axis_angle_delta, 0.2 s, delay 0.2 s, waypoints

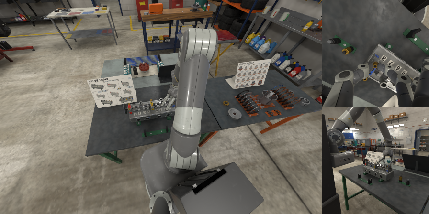R 493 -248 203, 0 0 -100, -29 96 0, 9, tips 0 -17 176, 30 123 159, 0 15 177, -30 120 161. Base. Head -26 55. Camera 5 124 960, 52 -25 -82, -44 -90 0

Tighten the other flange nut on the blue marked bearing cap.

position: 0.0 0.1 0.0; rotation: 0.00 0.00 -1.00 52.9; gripper: 0.0; thumb: 0.0 0.8 -0.3; index: 0.0 -1.3 1.0; middle: 0.0 -1.0 -0.4; ring: 0.0 -1.0 0.8
base: 0.0 0.0 0.0
head: 1.0 0.4
